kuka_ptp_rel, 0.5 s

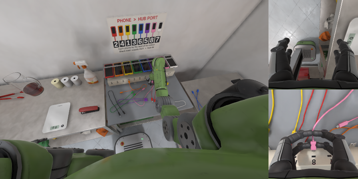R joints 11 15 30 61 129 136 29, 559 -291 33, -1 1 -100, 2 100 0, 0, tips 19 -7 130, 18 5 130, -18 13 129, -18 -14 130. L joints 76 -29 79 61 123 144 -135, 172 555 90, 0 0 -100, 100 -3 0, 126, tips 18 74 147, 18 -74 147, -18 -74 147, -18 74 147. Torso joints 707. Base. Camera 100 -14 739, 52 -11 -85, -20 -98 0

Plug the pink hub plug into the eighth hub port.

R: PTP_REL {A1 0.18, A2 0.62, A3 -0.64, A4 -0.27, A5 0.94, A6 -1.16, A7 0.16}
R: SET_index({index_x 0.0, index_y -0.9, index_z -0.3})
L: PTP_REL {A1 -0.05, A2 -0.05, A3 0.03, A4 0.04, A5 -0.03, A6 0.02, A7 0.03}
